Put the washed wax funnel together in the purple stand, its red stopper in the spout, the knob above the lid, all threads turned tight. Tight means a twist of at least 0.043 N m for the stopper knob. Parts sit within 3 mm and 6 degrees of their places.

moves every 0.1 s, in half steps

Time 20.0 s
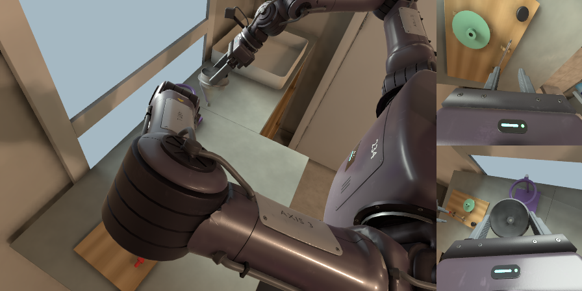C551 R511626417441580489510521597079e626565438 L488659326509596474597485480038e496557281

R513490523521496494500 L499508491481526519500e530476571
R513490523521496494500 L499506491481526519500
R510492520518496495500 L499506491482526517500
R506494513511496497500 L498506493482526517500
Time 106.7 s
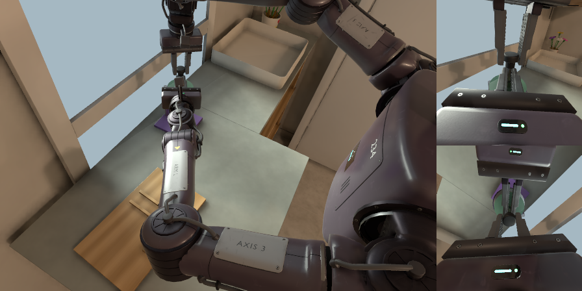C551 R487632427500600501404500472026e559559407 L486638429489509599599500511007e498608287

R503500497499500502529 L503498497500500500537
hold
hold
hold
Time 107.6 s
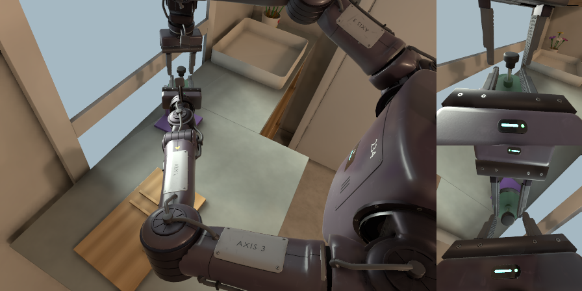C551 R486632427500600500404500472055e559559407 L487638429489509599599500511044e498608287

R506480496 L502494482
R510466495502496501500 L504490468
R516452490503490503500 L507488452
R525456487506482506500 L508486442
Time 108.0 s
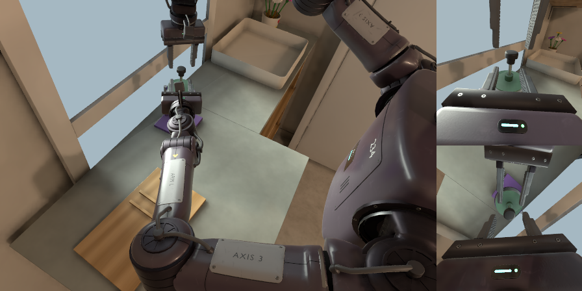C551 R488624426498600502406498467055e562554407 L487637421489509599599500511044e496607281

R532472485508474507500e550466533 L510484438
R536482486510468509500e555472539 L509484440
R533486483509468511500e553480536 L508486442
R531488483509468511500 L506490449
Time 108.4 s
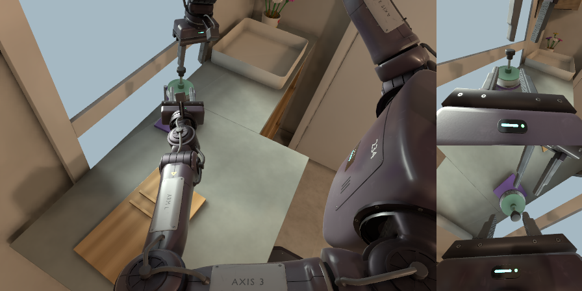C551 R495620423489599508416495446055e576547417 L489634408489509599599500511044e493604268

R531488483510468509500 L504492461
R533486483510468509500 L503494478
R533486483509470511500 L503498490
R528488486508474509500
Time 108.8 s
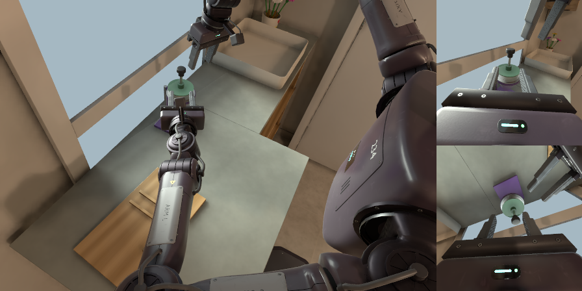C551 R501618420479597511431493427055e588545423 L489633404489509599599500511044e493603263

R520490490504480506500
R513494494503488503500
hold
hold
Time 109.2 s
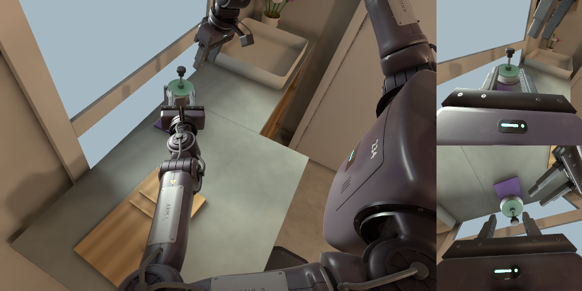C551 R503617419476596511437494422055e593545426 L489633404489509599599500511044e493603263

hold
hold
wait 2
R500498500
hold
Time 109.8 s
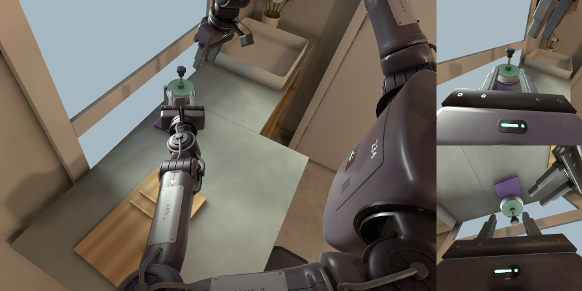C551 R503617419476597511437494422055e593545425 L489633404489509599599500511044e493603263

hold
hold
hold
hold
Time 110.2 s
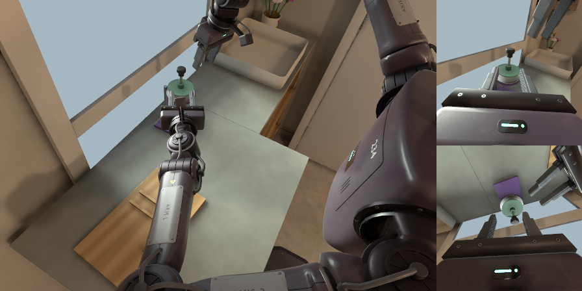C551 R503617419476597511437494422055e592545425 L489633404489509599599500511044e493603263

hold
hold
hold
hold
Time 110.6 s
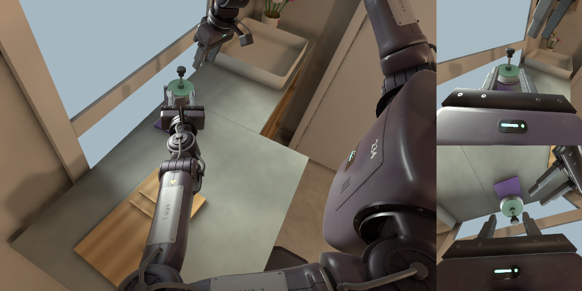C551 R503617419476597511437494422055e592545425 L489633404489509599599500511044e493603263

done
